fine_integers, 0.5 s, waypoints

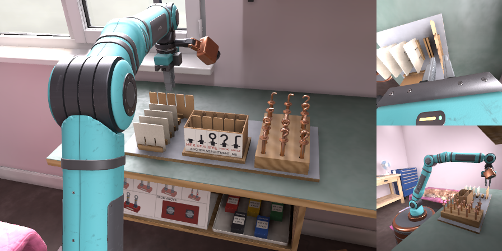R 900 67 135, 0 -1 -100, 100 -9 0, 18. Base. Camera -89 -241 613, 82 21 -53, 21 -98 -6
90012,6730,13474,23108,21203,-72,1784,0,0,0

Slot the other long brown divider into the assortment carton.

90059,6701,9638,23115,21206,6,1784,-11,16,1
